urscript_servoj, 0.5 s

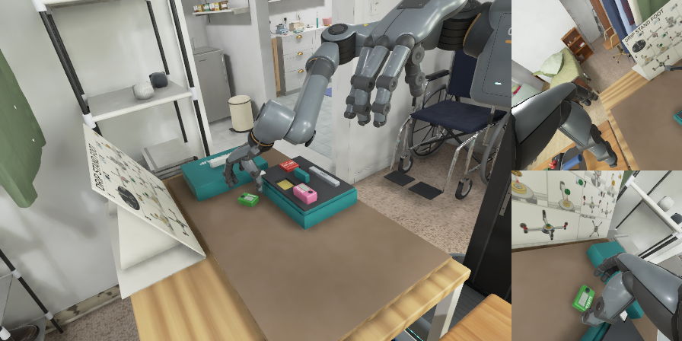R joints 70 62 -86 83 54 -78 111, 677 -379 894, -1 0 -100, 43 -90 0, 70, tips 16 3 124, 27 90 125, 6 90 125, -13 40 67. L joints 104 47 -70 79 -102 83 -124, 607 -9 1187, 0 0 -100, -100 0 0, 96, tips 17 13 122, 29 -106 123, 6 -107 125, -18 -107 121. Torso joints 646. Camera 953 249 1330, -39 -77 -50, -85 51 -13
servoj([1.2206, 1.0826, -1.5020, 1.4523, 0.9464, -1.3640, 1.9288]) # right
rq_move(69) # right
set_thumb([0.016, 0.003, 0.124]) # right
set_index([0.027, 0.090, 0.125]) # right
set_middle([0.006, 0.090, 0.125]) # right
set_ring([-0.013, 0.040, 0.067]) # right
servoj([1.8212, 0.8150, -1.2255, 1.3860, -1.7833, 1.4554, -2.1646]) # left
rq_move(0) # left
set_thumb([0.017, 0.013, 0.122]) # left
set_index([0.029, -0.106, 0.123]) # left
set_middle([0.006, -0.107, 0.125]) # left
set_ring([-0.018, -0.107, 0.121]) # left
set_torso([0.646])

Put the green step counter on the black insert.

servoj([1.1985, 1.0687, -1.5073, 1.4380, 0.9244, -1.3410, 1.9439]) # right
set_ring([-0.013, 0.040, 0.066]) # right
